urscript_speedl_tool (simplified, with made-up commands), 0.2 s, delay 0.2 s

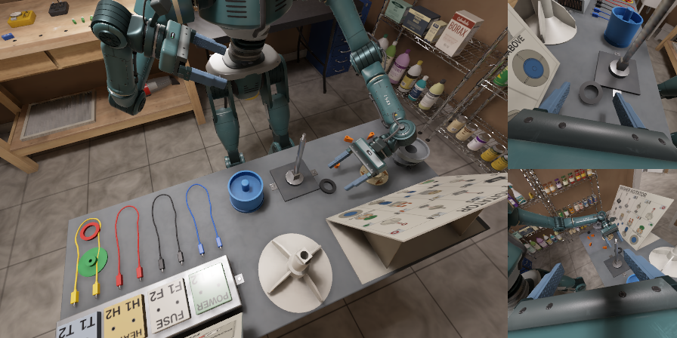R -84 292 474, 88 46 8, 7 5 -100, 110. L 253 616 377, -75 60 -30, -38 0 93, 80. Base. Camera 676, -3 83 55, 100 3 0

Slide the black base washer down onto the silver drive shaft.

right: speedl(in_tool([0.000, 0.000, 0.000, 0.00, 0.00, 0.00]), a=5)
right: rq_move(0)
left: speedl(in_tool([-0.033, 0.008, 0.086, 0.00, 0.00, 0.00]), a=5)
left: rq_move(70)
set_base([0.000, 0.000, 0.00])
